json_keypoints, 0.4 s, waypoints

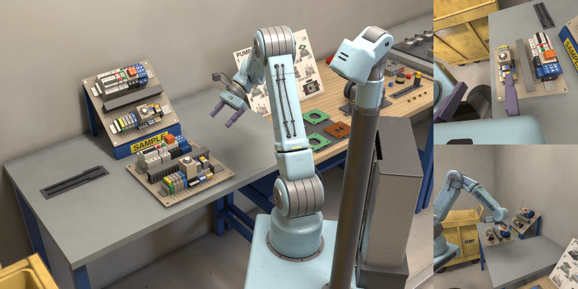R 351 -339 222, 59 62 -53, 72 -69 0, 72. Base. Camera 60 1122 1089, 16 -82 -55, -98 -18 -3
{"arm": {"points": [280.7, -413.4, 285.6, 317.7, -307.9, 222.4, 384.2, -371.0, 222.4]}, "base": [0.0, 0.0, 0.000]}

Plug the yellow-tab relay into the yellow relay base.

{"done": true}
